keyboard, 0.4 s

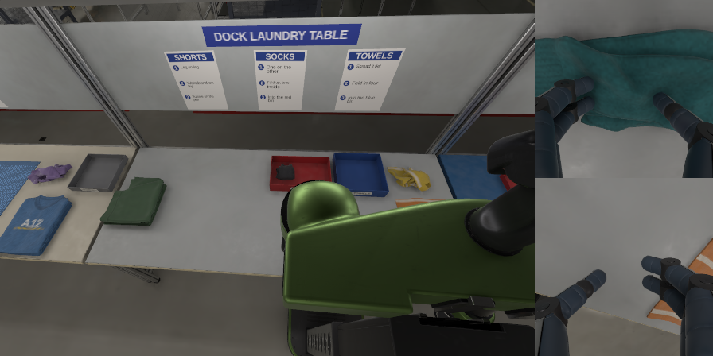R 447 1116 375, 21 97 15, 79 -26 56, 37, tips 0 -28 145, 12 27 146, -12 27 146. L 220 1219 504, -1 100 0, 13 0 -99, 62, tips 0 40 146, 12 -39 147, -12 -39 146. Base. Camera 1248, -4 83 55, 100 5 0

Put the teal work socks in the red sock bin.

R> x1 L> f5
